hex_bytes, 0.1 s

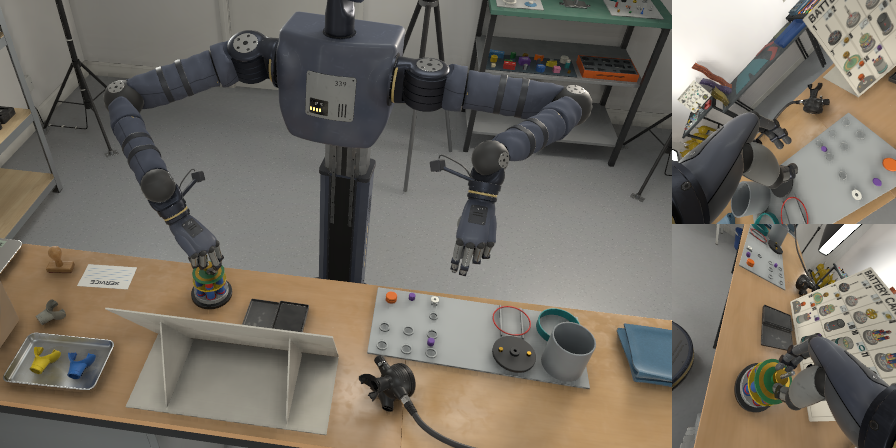R -275 1008 992, -1 100 1, 82 1 -57, 17, tips 15 31 124, 24 64 125, 6 63 125, -10 40 62, -21 39 56. L 289 878 891, 0 100 0, 27 0 96, 31, tips 15 -24 125, 24 -70 126, 6 -70 125, -10 -40 66, -21 -39 59. Base. Camera 1112, 2 66 75, 100 -3 0

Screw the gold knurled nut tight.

8008008007FE8099BDF9C8008008008008008008008008008017FF7EE7FD8027F2800800800800800800AEF800800800800800800800800800800800800800800800800800800
